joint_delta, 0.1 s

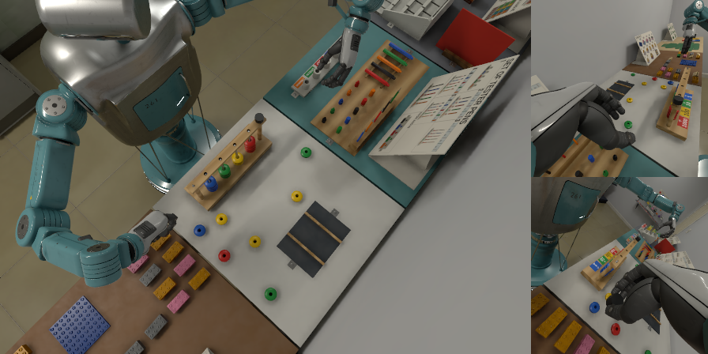R joints 87 53 -45 87 113 -104 -55, 492 -287 1033, 0 0 -100, -9 100 0, 19, tips 16 28 125, 22 61 126, 4 63 125. L joints 112 67 -83 74 132 -83 -12, 520 342 1074, -32 -46 -83, -82 57 0, 38, tips 15 -20 125, 21 -73 126, 3 -74 126. Torso joints 219. Base. Camera 772 -205 1882, -20 23 -95, 75 67 1

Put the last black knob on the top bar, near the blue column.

R515463485493519468457485t502517495i498489496m500495498 L499500500500500500500501t500500500i500500500m500500500 B500500500
